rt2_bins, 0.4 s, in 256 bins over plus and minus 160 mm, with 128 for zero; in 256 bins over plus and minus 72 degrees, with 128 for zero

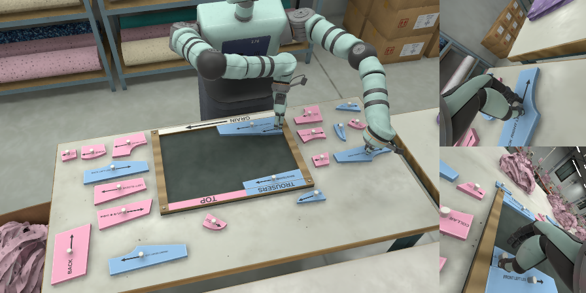R 442 57 48, 1 0 -100, 91 -42 0, 32, tips 13 16 105, 19 60 106, 5 61 105. L 607 335 18, 0 -1 -100, 84 -54 0, 6, tips 12 -27 105, 20 -44 106, 6 -45 106. Base. Camera 1296 -329 990, -64 12 -76, 20 98 -1

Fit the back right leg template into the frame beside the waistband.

0 129 129 128 128 128 128 153 128 128 128 128 128 128 128 128 128 129 128 131 128 128 128 255 128 127 128 128 128 128 128 129 128 128 128 128
